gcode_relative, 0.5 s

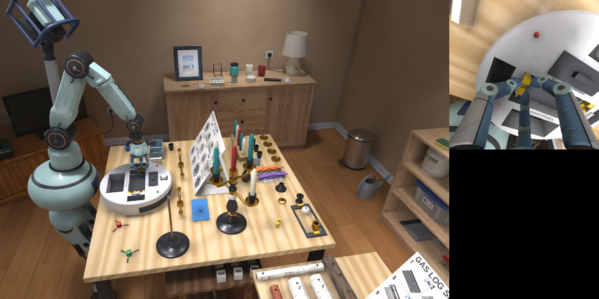R 345 -59 96, -1 -1 -100, -3 -100 1, 18, tips 0 -14 147, 15 10 146, -16 11 147. Base. Camera 499 -1490 1080, 16 83 -53, 98 -18 2

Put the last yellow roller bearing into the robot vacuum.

G91 G1 X0.0 Y0.0 Z0.0 A0.0 B0.0 C0.0 S32.2
M100 (thumb) 0.0 -2.9 0.8
M100 (index) 4.2 1.6 1.0
M100 (middle) -3.2 1.6 1.0
